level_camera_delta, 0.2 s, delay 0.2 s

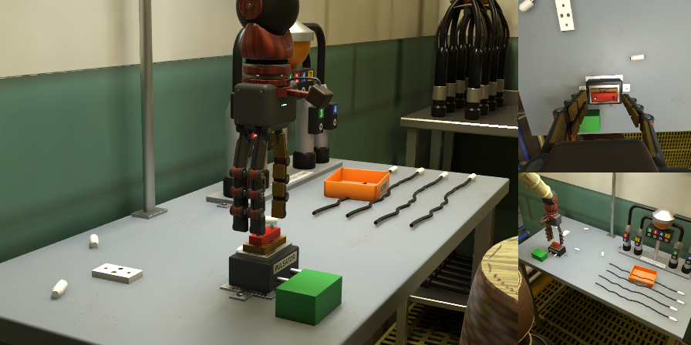R 11 276 996, 0 100 0, 48 0 88, 74. Base. Camera 1259, 0 22 98, 100 -1 0

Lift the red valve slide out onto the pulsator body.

R500506500500500500500 B500500500
